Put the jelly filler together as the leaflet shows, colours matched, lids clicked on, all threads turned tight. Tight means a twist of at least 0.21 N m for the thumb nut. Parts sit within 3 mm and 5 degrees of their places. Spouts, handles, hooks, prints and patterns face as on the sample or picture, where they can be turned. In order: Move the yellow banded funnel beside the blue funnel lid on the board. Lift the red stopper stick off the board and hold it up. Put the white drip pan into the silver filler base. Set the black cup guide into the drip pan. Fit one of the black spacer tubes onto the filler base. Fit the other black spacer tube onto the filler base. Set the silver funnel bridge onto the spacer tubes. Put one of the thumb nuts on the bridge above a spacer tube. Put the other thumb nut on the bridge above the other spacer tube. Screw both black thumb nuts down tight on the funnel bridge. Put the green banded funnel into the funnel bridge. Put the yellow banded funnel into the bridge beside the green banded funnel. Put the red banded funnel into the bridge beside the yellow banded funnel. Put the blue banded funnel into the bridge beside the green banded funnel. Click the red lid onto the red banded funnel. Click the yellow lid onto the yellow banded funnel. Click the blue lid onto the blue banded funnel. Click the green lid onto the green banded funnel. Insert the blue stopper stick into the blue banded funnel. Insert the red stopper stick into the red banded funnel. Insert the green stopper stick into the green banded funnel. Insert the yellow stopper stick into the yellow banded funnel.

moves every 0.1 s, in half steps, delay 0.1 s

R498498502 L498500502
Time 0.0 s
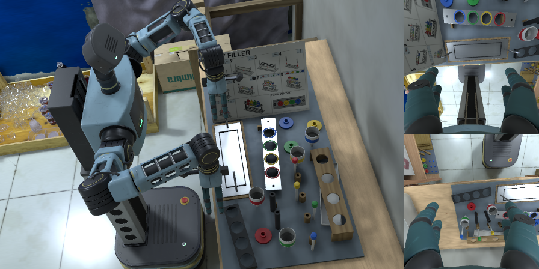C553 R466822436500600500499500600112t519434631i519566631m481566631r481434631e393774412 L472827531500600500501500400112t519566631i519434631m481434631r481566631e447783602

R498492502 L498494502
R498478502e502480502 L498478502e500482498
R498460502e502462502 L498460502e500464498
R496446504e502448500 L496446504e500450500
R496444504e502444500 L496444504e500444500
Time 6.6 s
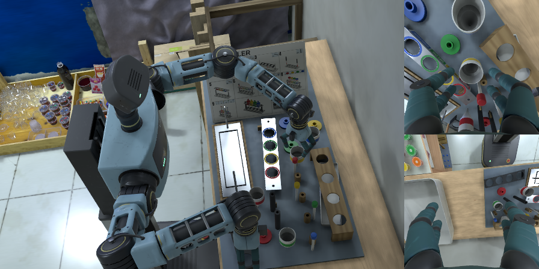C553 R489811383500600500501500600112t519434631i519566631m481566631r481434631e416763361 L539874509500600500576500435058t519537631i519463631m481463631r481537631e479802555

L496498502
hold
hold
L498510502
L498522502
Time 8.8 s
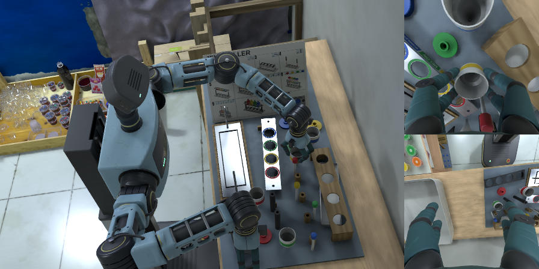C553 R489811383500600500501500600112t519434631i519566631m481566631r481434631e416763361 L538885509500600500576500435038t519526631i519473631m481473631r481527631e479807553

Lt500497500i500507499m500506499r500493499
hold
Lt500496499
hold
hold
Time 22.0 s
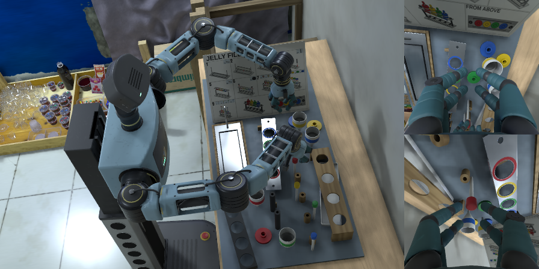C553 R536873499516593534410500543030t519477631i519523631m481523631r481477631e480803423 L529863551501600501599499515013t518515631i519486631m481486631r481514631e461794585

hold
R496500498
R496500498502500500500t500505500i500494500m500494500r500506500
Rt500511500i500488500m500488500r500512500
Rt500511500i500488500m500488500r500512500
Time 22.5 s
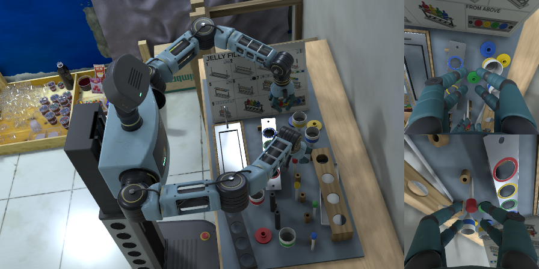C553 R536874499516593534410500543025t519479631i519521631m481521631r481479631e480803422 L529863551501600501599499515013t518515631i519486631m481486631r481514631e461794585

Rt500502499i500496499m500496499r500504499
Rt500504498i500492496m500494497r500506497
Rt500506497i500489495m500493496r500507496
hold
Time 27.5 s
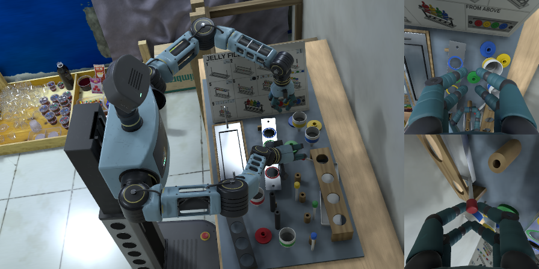C553 R541881507570557542430564530012t519487629i519515630m481505627r481495627e479809422 L529863551501600501599499515013t518515631i519486631m481486631r481514631e461794585

R498478506502504528500e503454520
R495474508502506536500
R495472508503506540500
R493472510503508542500e496456526
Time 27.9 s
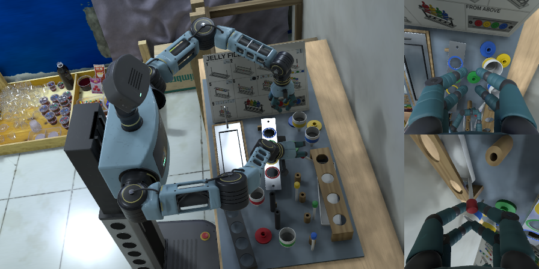C553 R541878508560569541420550533012t519487629i519515630m481505627r481495627e480801425 L529863551501600501599499515013t518515631i519486631m481486631r481514631e461794585

R493474510503508544500e497478518
R489476511501508546500e497500514
R489478509501508548500e499514516
R485482509501506546500
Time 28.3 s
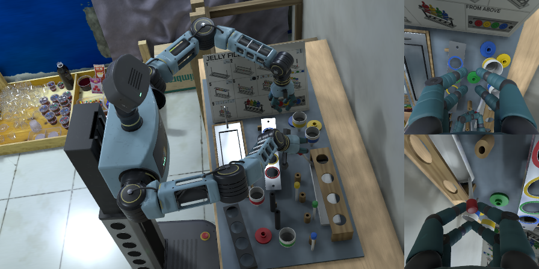C553 R540874510543582538412529537012t519487629i519515630m481505627r481495627e479799428 L529863551501600501599499515013t518515631i519486631m481486631r481514631e461794585

R485486509501506542500
R487488507502504534500
R490490505500504526500t500527485i500457466
R492494501501502516500
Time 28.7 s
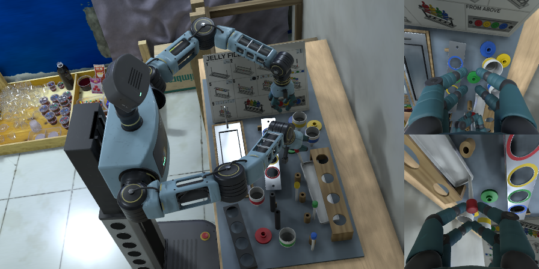C553 R538873511529588537409513540012t519487629i519515630m481505627r481495627e479802431 L529863551501600501599499515013t518515631i519486631m481486631r481514631e461793585

R494494502501502510500
R498488498
R502478498
R502458496
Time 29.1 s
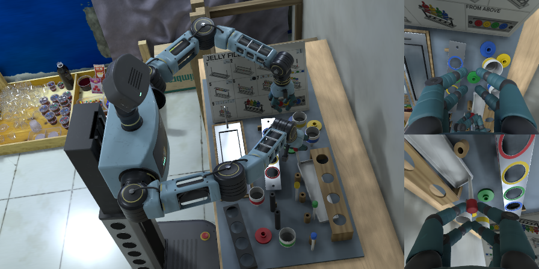C553 R538871512526589538409509540012t519487629i519515630m481505627r481495627e479802432 L529863551501600501599499515013t518515631i519486631m481486631r481514631e461793585

R502442496
R500440498
R498450498
R496468498
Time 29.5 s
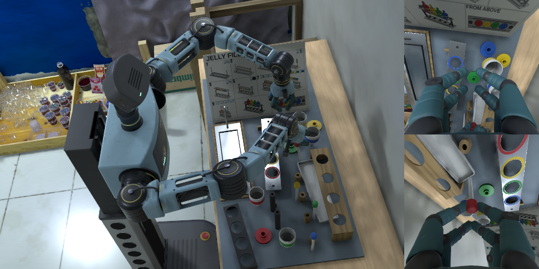C553 R539863511526589538409509540012t519487629i519515630m481505627r481495627e479798431 L529863551501600501599499515013t518515631i519486631m481486631r481514631e461793585

hold
hold
hold
hold
R496482496498500500500 L501504484500498496500
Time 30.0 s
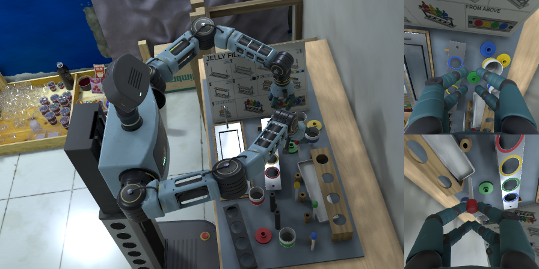C553 R539861511526589538409509540012t519487629i519515630m481505627r481495627e479797430 L529863551501600501599499515013t518515631i519486631m481486631r481514631e461793585

R491464491 L504512468500498494500
R472448470494500504500 L508524438501498490500
R449442446487500509500 L514534413501500486500
R427442421483500513500 L517542391503498484500
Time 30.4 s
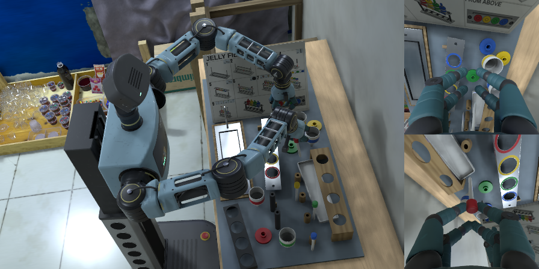C553 R537856509525590536409509540012t519487629i519515630m481505627r481495627e479792426 L530865546504600501599496516013t518515631i519486631m481486631r481514631e464794582

R412442406479500515500 L520548379503498482500
R405444399477500516500 L521550373501498480500
R401446397475500518500 L521552371501498480500
R399448397475500520500 L523552371501498480500
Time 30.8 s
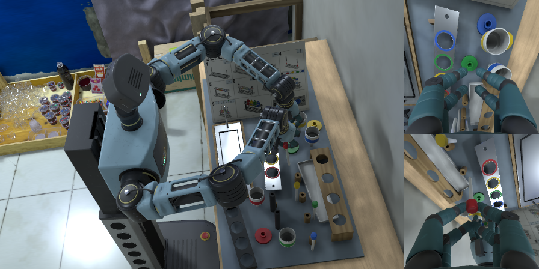C553 R522846493518595524408507540012t519487629i519515630m481505627r481495627e477781412 L535874525514599503597485517013t518515631i519486631m481486631r481514631e471797572

R399448395475500520500e469446430 L523552373501500480500e544524405
R399448395475498520500 L520556387501500482500
R401448395475498518500 L514558407501500484500
R406452403475500518500 L508556438
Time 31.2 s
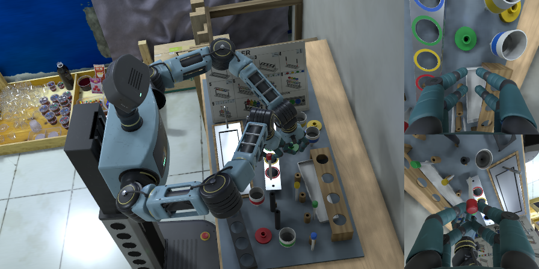C553 R508839479510599513408504539012t519487629i519515630m481505627r481495627e472773400 L538882508522597504596477517013t518515631i519486631m481486631r481514631e478802558

R416456414477500516500 L504550466
R432466433481500515500 L501538486
R451476453 L498526498
R472486472491500507500 L498514500
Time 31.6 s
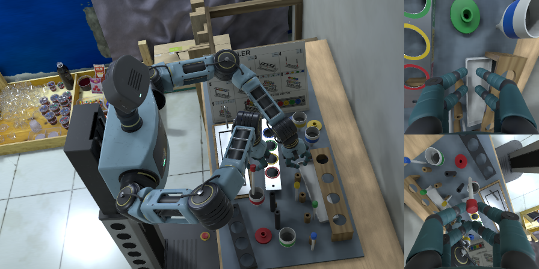C553 R496833465502600503408501539012t519487629i519515630m481505627r481495627e467769393 L539889502526597505595474517013t518515631i519486631m481486631r481514631e479806553

hold
hold
hold
hold
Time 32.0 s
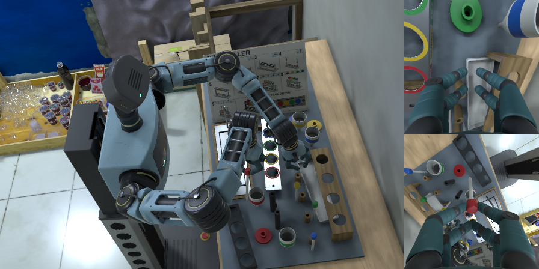C553 R494832463500600500408500539012t519487629i519515630m481505627r481495627e466769392 L540891502526597505595474517013t518515631i519486631m481486631r481514631e479806553

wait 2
L498498502
R496500502t500526486i500457465
hold
L498498502
hold
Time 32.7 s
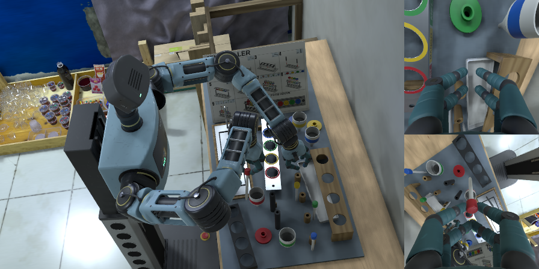C553 R494832463500600500408500539012t519486629i519515630m481505627r481495627e466769392 L540891503526597505595474517013t518515631i519486631m481486631r481514631e479806553

R498498500
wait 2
L498516500
L498534500
L496548500
L496552500
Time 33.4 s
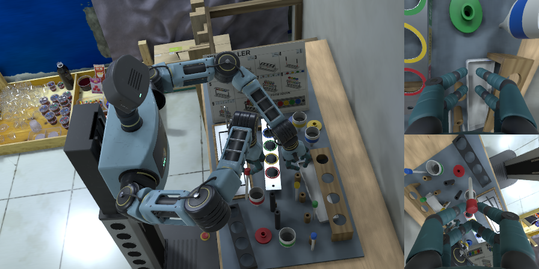C553 R494832463500600500408500539012t519486629i519515630m481505627r481495627e466769392 L540895503526597505595474517013t518515631i519486631m481486631r481514631e479808552

L498544502
L496532502
L498518500
hold
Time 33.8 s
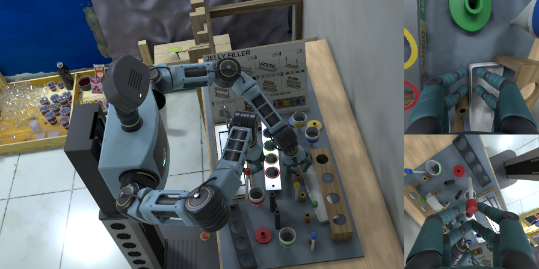C553 R494832463500600500408500539012t519486629i519515630m481505627r481495627e466769392 L540901503526597504595474517013t518515631i519486631m481486631r481514631e479812550

hold
L498500502t500495500i500504500m500504500r500496500
hold
Lt500495500i500504500m500504500r500496500
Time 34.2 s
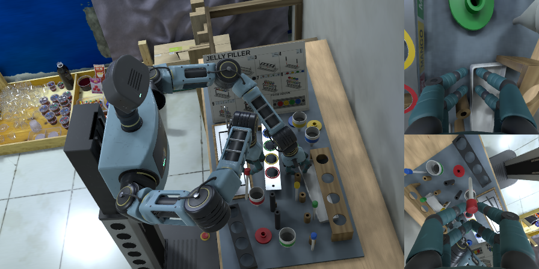C553 R494832463500600500408500539012t519486629i519515630m481505627r481495627e466769392 L540901503526596505595474517008t518512631i519488631m481488631r481512631e479812550

Lt500494500i500504500m500504500r500496500
Lt500494499i500504500m500504500r500496500
Lt500494499i500504500m500504500r500496500
Lt500499499i500499500m500499500r500498500
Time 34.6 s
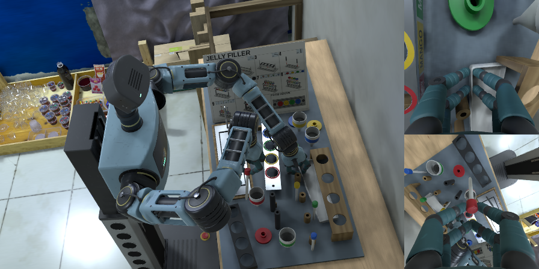C553 R494832463500600500408500539012t519486629i519515630m481505627r481495627e466769392 L540901503526596505595474517001t518508632i519491631m481491631r481508631e479812550

Lt500488494i500518491m500517491r500483491
Lt500477485i500533477m500533477r500468477
Lt500470478i500542463m500542464r500460464
Lt500475484i500536473m500536473r500466474
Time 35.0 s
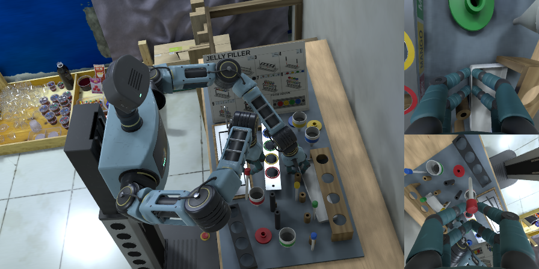C553 R494832463500600500408500539012t519486629i519515630m481505627r481495627e466769392 L540901503526597505595474517000t518505630i519493630m481493630r481506630e479812550

L498498500500498498500t500477486i500534475m500534475r500467476
Lt500474483i500537470m500537470r500464471
Lt501472480i500540465m500540466r500461466
hold
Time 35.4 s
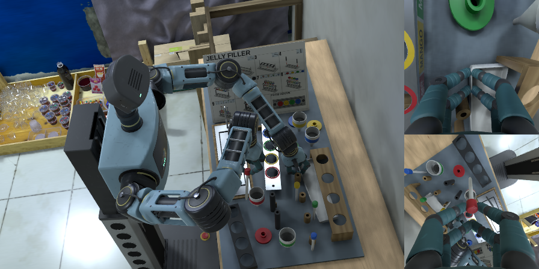C553 R494832463500600500408500539012t519486629i519515630m481505627r481495627e466769392 L540901503526596505595473517000t518505630i519493630m481493630r481505630e479812550

hold
L498494502498500502500t500472480
L500492502498502504500
L504486502497504508500
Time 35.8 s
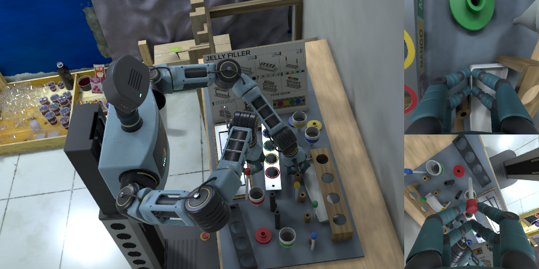C553 R494832463500600500408500539012t519486629i519515630m481505627r481495627e466769392 L540901503525597504595474517000t518505630i519493630m481493630r481505630e479812550

L506484502499504510500
L506482502499504510500
L506482502497504510500
L504482500497502510500
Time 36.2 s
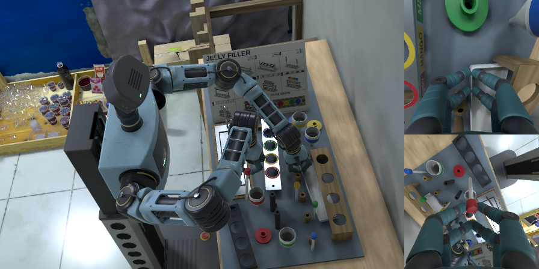C553 R494832463500600500408500539012t519486629i519515630m481505627r481495627e466769392 L541898503519598503597480515000t518505630i519493630m481493630r481506630e479812549

L504484500497502508500
hold
hold
hold
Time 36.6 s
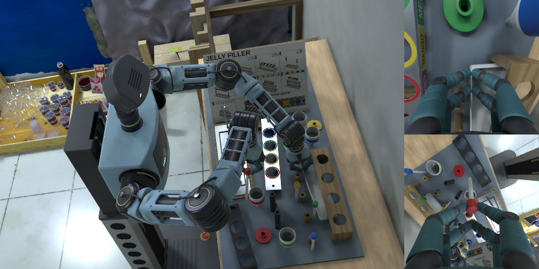C553 R494832463500600500408500539012t519486629i519515630m481505627r481495627e466769392 L541897503516599502598484515000t518505630i519493630m481493630r481506630e479812548

hold
L498492498500498504500
L500488496499498508500
L502482494499496512500
L503476490499494516500
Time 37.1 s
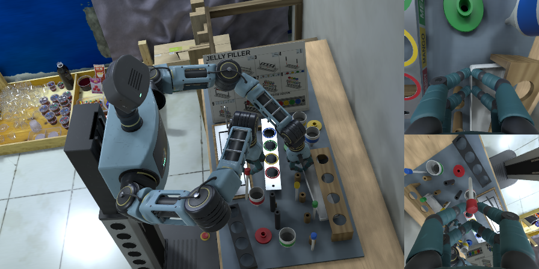C553 R494832463500600500408500539012t519486629i519515630m481505627r481495627e466769392 L542896503514599503598486515000t518505630i519493630m481493630r481506630e480812546

L499472488501492522500
L495468488500490526500
L485470485500486528500
L477472488500484528500t500473482
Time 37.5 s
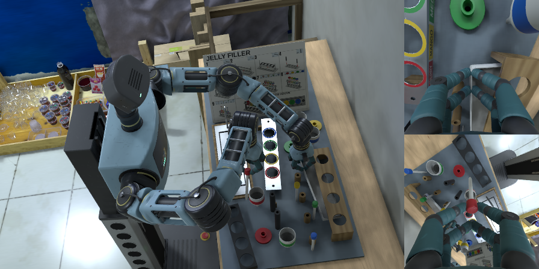C553 R494832463500600500408500539012t519486629i519515630m481505627r481495627e466769392 L541891501500600503598500521000t518505630i519493630m481493630r481506630e480812539

L468476496502484526500
L466478506503484522500
L462480522503484518500
L462478535503484516500
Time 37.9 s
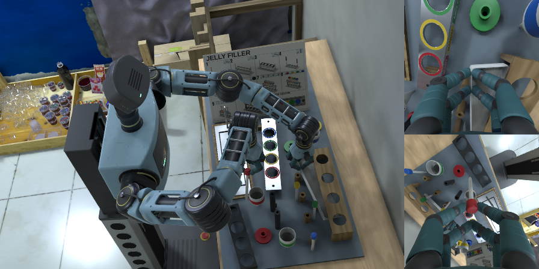C553 R494832463500600500408500539012t519486629i519515630m481505627r481495627e466769392 L537888501486599504595512530000t518505630i519493630m481493630r481506630e480812536

L459478549503486514500
L456476559503490512500
L450474565501492510500
L447474569501494508500
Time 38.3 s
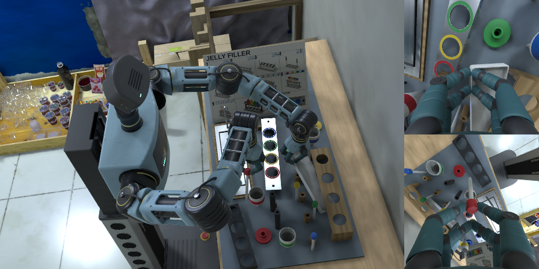C553 R494832463500600500408500539012t519486629i519515630m481505627r481495627e466769392 L531885508480598504592517536000t518505630i519493630m481493630r481506630e480809548

Rt500526487i500456464 L445474570501494508500
L443476570502494506500
L441476570502494502500
L439478570500496498500
